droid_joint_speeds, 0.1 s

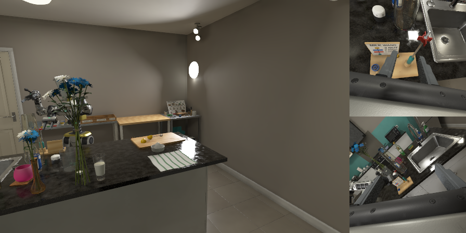R joints 117 118 -45 135 -51 69 36, 242 -312 453, 88 40 -25, 28 -86 -42, 110. L joints 117 25 -111 117 -120 88 113, 495 108 211, 73 25 -64, 33 -95 0, 44. Torso joints 467. Base. Camera 1918 1492 608, -97 -15 -18, -15 99 -1

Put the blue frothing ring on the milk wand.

[0.00, 0.00, 0.01, 0.00, 0.00, 0.00, 0.01, 0.00, -0.22, 0.26, -0.27, 0.47, -0.37, 0.15, 0.46, 0.60, 0.000, 0.000, 0.000, 0.00]
